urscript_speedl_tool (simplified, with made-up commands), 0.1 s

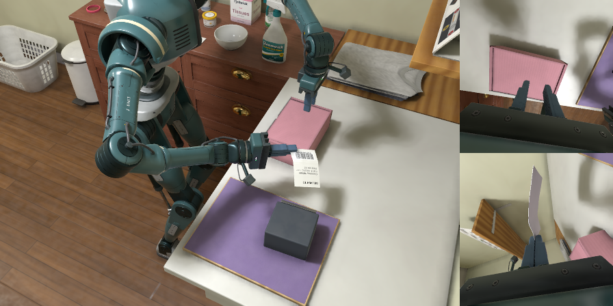R 163 846 808, 99 6 12, -8 99 11, 0. L 234 832 987, 0 100 0, -49 0 -87, 28. Base. Camera 1027, -1 73 69, 100 1 0

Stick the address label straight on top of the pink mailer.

right: speedl(in_tool([-0.175, 0.024, 0.061, -0.22, -0.87, 0.15]), a=5)
right: rq_move(255)
left: speedl(in_tool([0.000, 0.000, 0.000, 0.00, 0.00, 0.00]), a=5)
left: rq_move(189)
set_base([0.000, 0.000, 0.00])
